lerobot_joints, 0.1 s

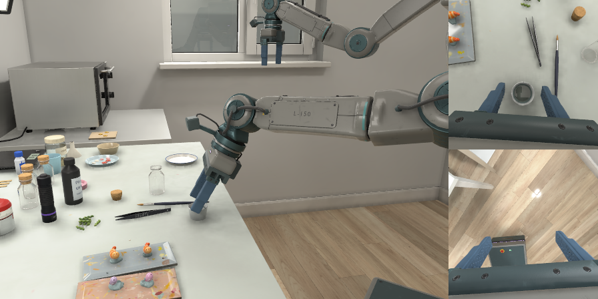R joints 48 0 68 0 -116 0, 724 -240 1025, 0 0 -100, 0 -100 0, 110. L joints -4 31 90 12 -64 -136, 508 529 782, 38 30 -88, 63 -77 0, 62. Torso joints 858. Camera 56 1110 1108, 53 -80 -28, -84 -55 0
{"right_j1.pos": 47.9, "right_j2.pos": 0.0, "right_j3.pos": 67.7, "right_j4.pos": -0.1, "right_j5.pos": -115.5, "right_j6.pos": -0.1, "right_grip.pos": 100, "left_j1.pos": -3.5, "left_j2.pos": 31.4, "left_j3.pos": 89.8, "left_j4.pos": 11.8, "left_j5.pos": -64.3, "left_j6.pos": -135.7, "left_grip.pos": 56, "t1.pos": 857.7}

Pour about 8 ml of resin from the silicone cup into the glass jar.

{"right_j1.pos": 47.9, "right_j2.pos": 0.0, "right_j3.pos": 67.7, "right_j4.pos": -0.1, "right_j5.pos": -115.5, "right_j6.pos": -0.1, "right_grip.pos": 100, "left_j1.pos": -3.1, "left_j2.pos": 30.0, "left_j3.pos": 86.7, "left_j4.pos": 10.7, "left_j5.pos": -61.6, "left_j6.pos": -136.5, "left_grip.pos": 56, "t1.pos": 857.7}
